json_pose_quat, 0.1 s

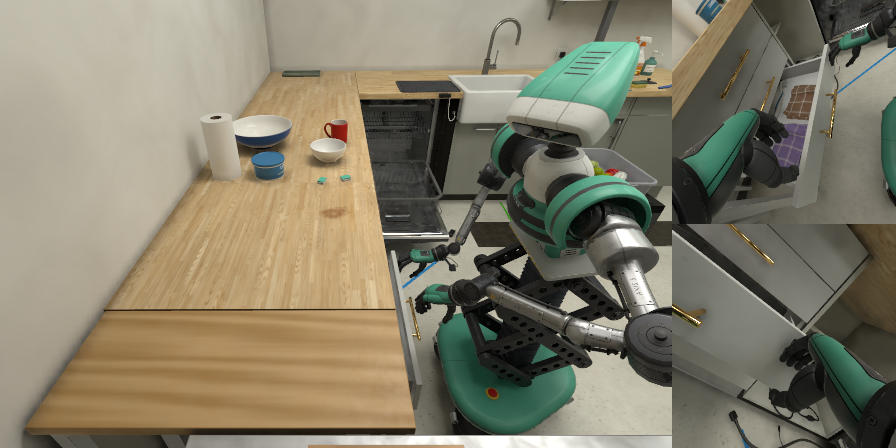R 378 -247 514, 50 1 -87, 87 1 50, 46, tips 15 16 124, 21 78 126, 4 78 126, -12 78 122, -27 80 110. L 370 179 749, 0 0 -100, -66 75 0, 46, tips 15 -16 124, 21 -77 125, 4 -77 125, -13 -78 121, -27 -80 109. Base. Camera 634 891 1557, 3 -82 -57, -100 -3 -1
{"right": {"position": [0.378, -0.247, 0.514], "rotation": [0.179, 0.679, 0.687, 0.187], "gripper": 0.046, "thumb": [0.015, 0.016, 0.124], "index": [0.021, 0.078, 0.126], "middle": [0.004, 0.078, 0.126], "ring": [-0.012, 0.078, 0.122], "little": [-0.027, 0.080, 0.110]}, "left": {"position": [0.370, 0.179, 0.749], "rotation": [0.001, -0.351, 0.936, -0.001], "gripper": 0.046, "thumb": [0.015, -0.016, 0.124], "index": [0.021, -0.077, 0.125], "middle": [0.004, -0.077, 0.125], "ring": [-0.013, -0.078, 0.121], "little": [-0.027, -0.080, 0.109]}, "base": [0.000, 0.000, 0.000]}

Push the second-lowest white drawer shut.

{"right": {"position": [0.409, -0.247, 0.514], "rotation": [0.178, 0.676, 0.690, 0.188], "gripper": 0.048, "middle": [0.004, 0.082, 0.126]}, "left": {"middle": [0.004, -0.078, 0.125], "ring": [-0.012, -0.078, 0.121]}}
